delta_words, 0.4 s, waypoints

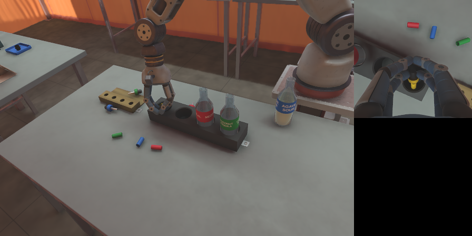R -123 509 638, -3 96 -29, -99 1 13, 0, tips 19 -6 146, 18 7 146, -18 15 147, -18 -14 147. Base. Camera 582, -9 66 75, 99 13 0

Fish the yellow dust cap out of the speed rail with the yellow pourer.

R left 2 down 4 near 9 tipaway 18 tipright 2 open 1t500503499i500496498m500493498r500506498
